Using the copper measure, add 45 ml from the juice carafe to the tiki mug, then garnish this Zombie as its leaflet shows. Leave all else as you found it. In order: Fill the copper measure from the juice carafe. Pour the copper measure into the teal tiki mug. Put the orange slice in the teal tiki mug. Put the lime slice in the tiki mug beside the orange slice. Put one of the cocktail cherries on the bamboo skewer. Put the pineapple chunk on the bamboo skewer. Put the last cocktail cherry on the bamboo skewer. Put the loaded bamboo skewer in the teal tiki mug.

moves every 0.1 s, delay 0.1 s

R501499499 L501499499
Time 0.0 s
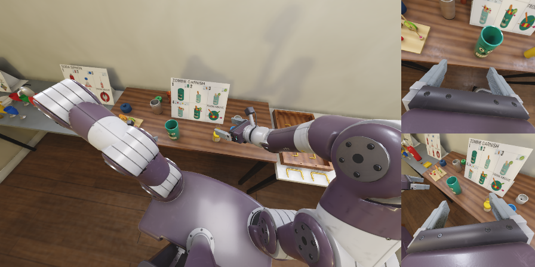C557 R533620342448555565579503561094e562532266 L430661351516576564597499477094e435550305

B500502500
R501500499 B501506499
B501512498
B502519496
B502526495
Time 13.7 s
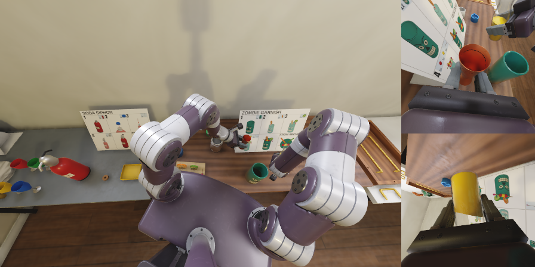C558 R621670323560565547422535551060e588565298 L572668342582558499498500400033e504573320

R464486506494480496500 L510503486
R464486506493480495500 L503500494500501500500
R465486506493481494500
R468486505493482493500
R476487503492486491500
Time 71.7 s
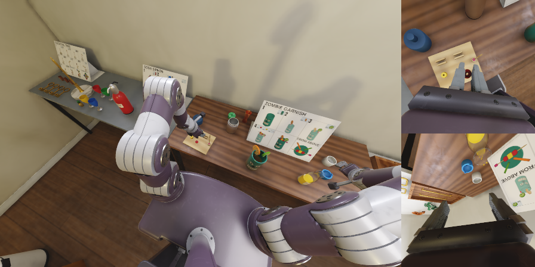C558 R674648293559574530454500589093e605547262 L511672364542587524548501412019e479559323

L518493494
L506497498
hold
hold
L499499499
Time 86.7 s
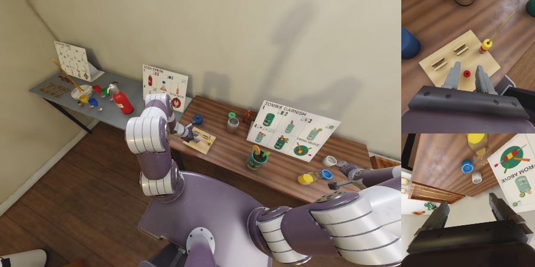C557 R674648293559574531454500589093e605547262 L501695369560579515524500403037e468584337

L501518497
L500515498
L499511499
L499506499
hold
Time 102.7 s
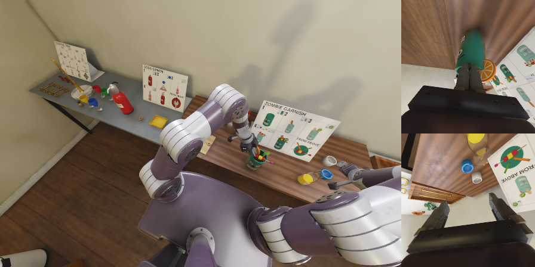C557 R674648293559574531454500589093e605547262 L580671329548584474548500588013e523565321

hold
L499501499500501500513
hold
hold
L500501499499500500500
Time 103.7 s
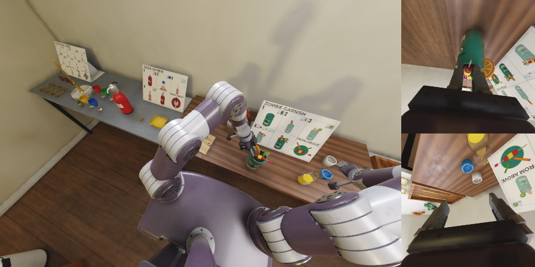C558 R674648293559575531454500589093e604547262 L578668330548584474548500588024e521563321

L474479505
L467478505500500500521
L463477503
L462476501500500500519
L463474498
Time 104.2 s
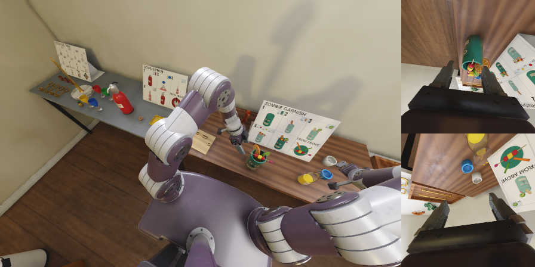C558 R674648293559575531454500589093e605547262 L563657333548584474548499588078e510552320

L466475496499501501511
L472480496499501501500
L480485497
L490492498
hold
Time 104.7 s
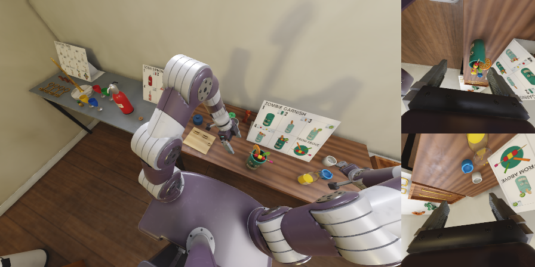C557 R674648293559575531454500589093e605547262 L549647332548584474548500588094e498542316

hold
hold
hold
hold
hold
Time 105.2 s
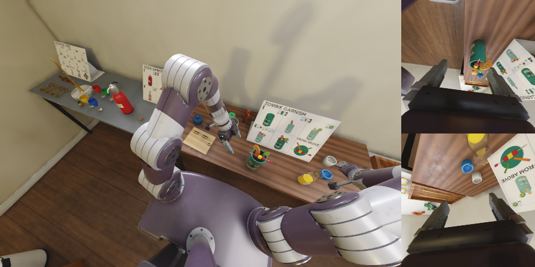C557 R674648293559575531454500589093e605547262 L549647331548584474548500588094e498542315

hold
hold
hold
hold
hold
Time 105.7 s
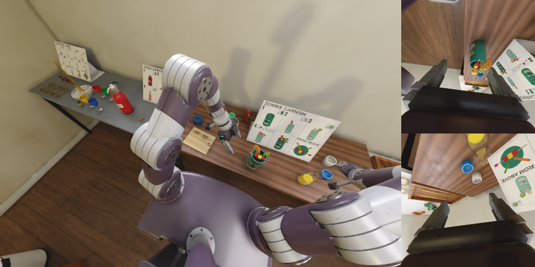C557 R674648293559575531454500589093e605547262 L549647331548584473548500588094e498542315

hold
hold
hold
hold
hold
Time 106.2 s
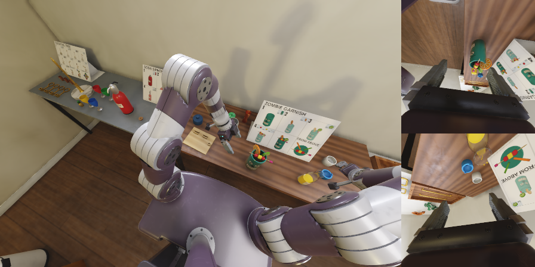C557 R674648293559575531454500589093e605547262 L549647332548584474548500588094e498542315

done
